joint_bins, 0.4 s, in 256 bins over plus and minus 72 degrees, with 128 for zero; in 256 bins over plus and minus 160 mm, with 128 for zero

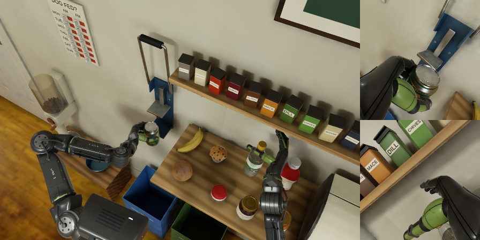R joints 77 58 -35 103 57 -44 101, 579 -248 1375, 58 81 -7, 80 -54 26, 96, tips 15 -12 123, 21 106 124, 4 106 125, -13 107 122, -28 104 102. L joints 124 57 -112 133 40 -79 164, 517 201 1160, 75 -46 -48, -52 -85 0, 58, tips 15 -11 124, 21 -83 126, 4 -85 125, -13 -84 122, -27 -80 109. Torso joints 410. Camera -53 -260 2226, 52 29 -80, 51 -86 2

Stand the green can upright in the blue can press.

128 128 128 128 128 128 128 255 128 128 128 128 128 128 128 128 128 128 128 128 128 128 128 115 145 120 122 108 148 122 116 128 128 128 128 128 128 128 128 128 128 128 128 128 128 128 128
